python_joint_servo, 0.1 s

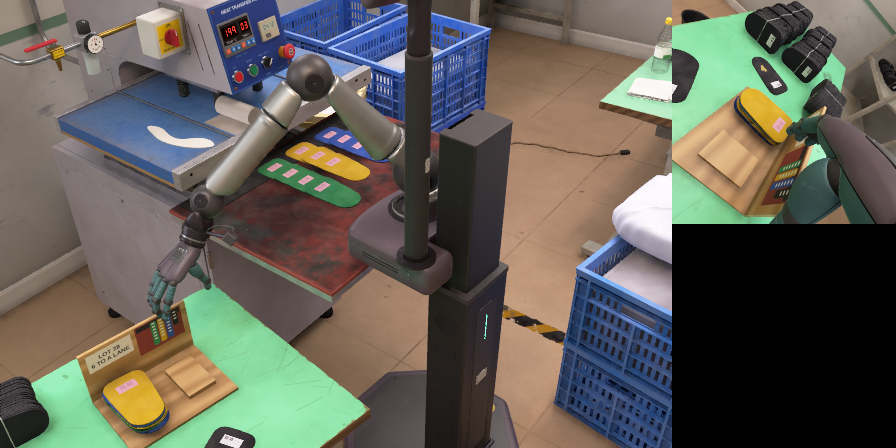R joints -50 42 11 91 38 19 -69, 301 533 193, 2 0 -100, -4 100 0, 96, tips 15 -18 120, 21 112 122, 4 112 122, -12 112 119, -28 109 98. Torso joints 722. Base. Camera -865 1188 1296, 58 -57 -58, -72 -69 -5
arm.servo_j([-0.881, 0.735, 0.199, 1.592, 0.670, 0.340, -1.203])
arm.gripper.move(0.096)
arm.move_thumb(0.015, -0.018, 0.120)
arm.move_index(0.021, 0.112, 0.122)
arm.move_middle(0.004, 0.112, 0.122)
arm.move_ring(-0.012, 0.112, 0.119)
arm.move_little(-0.028, 0.109, 0.098)
torso.move(0.722)
base.move(0.000, 0.000, 0.000)

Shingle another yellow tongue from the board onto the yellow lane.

arm.servo_j([-1.077, 0.843, 0.070, 1.370, 0.615, 0.400, -1.001])
arm.move_ring(-0.012, 0.113, 0.119)
arm.move_little(-0.028, 0.110, 0.098)
